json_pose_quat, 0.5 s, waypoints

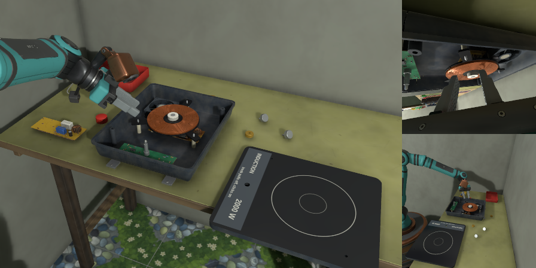R 664 371 84, 58 -44 -68, 60 80 -1, 35. Base. Camera 175 -365 639, 57 56 -59, 71 -70 1
{"arm": {"position": [0.664, 0.371, 0.084], "rotation": [0.377, 0.288, 0.871, -0.129], "gripper": 0.035}, "base": [0.000, 0.000, 0.000]}

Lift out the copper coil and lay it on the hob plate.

{"arm": {"position": [0.673, 0.365, 0.034]}}
